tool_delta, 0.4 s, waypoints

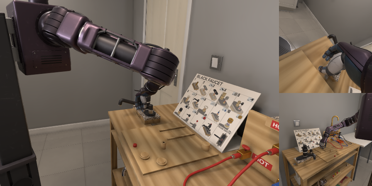R 17 340 778, 1 100 0, -60 0 80, 26, tips 12 20 104, 18 59 105, 3 59 105, -11 60 102, -23 61 92. Base. Camera 474, 1 31 95, 100 -3 0

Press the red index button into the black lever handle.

R600407575499501473501t500499500i500500500m500501500r500500500l500500500 B500500500
